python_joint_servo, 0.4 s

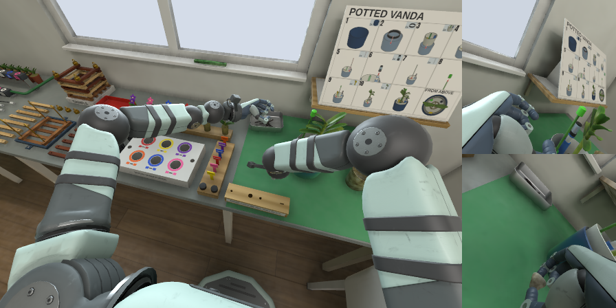R joints 114 -9 35 92 47 12 26, 548 -51 838, 0 -1 -100, 96 -28 0, 8, tips 14 24 90, 15 52 92, 5 37 57, -8 34 51. L joints 100 31 54 77 -20 -15 3, 638 8 1040, -12 -96 -25, -99 12 0, 21, tips 14 -16 90, 14 -62 92, 5 -37 63, -8 -34 56. Torso joints 718. Base. Head 15 51. Camera 130 21 1445, 60 16 -78, 25 -97 0
right.servo_j([1.996, -0.164, 0.609, 1.613, 0.825, 0.203, 0.459])
right.gripper.move(0.008)
right.move_thumb(0.014, 0.024, 0.090)
right.move_index(0.015, 0.052, 0.092)
right.move_middle(0.005, 0.037, 0.057)
right.move_ring(-0.008, 0.034, 0.051)
left.servo_j([1.746, 0.545, 0.948, 1.344, -0.344, -0.254, 0.058])
left.gripper.move(0.021)
left.move_thumb(0.014, -0.016, 0.090)
left.move_index(0.014, -0.062, 0.092)
left.move_middle(0.005, -0.037, 0.063)
left.move_ring(-0.008, -0.034, 0.056)
torso.move(0.718)
base.move(0.000, 0.000, 0.000)
head.move(0.255, 0.895)

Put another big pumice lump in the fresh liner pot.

right.servo_j([2.284, 0.005, 0.698, 1.910, 0.878, 0.161, 0.570])
right.gripper.move(0.005)
right.move_thumb(0.014, 0.025, 0.089)
right.move_index(0.016, 0.050, 0.090)
right.move_middle(0.005, 0.037, 0.056)
right.move_ring(-0.008, 0.035, 0.050)
left.servo_j([1.745, 0.545, 0.948, 1.343, -0.343, -0.255, 0.059])
left.move_thumb(0.014, -0.015, 0.090)
left.move_index(0.014, -0.062, 0.091)
left.move_ring(-0.008, -0.034, 0.055)
